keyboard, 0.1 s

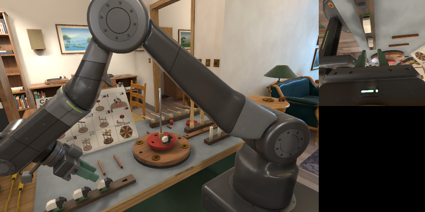R -225 360 445, 55 77 32, -51 1 86, 32. Base. Camera 1319, -1 31 95, 100 4 0

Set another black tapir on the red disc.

> f1 s2
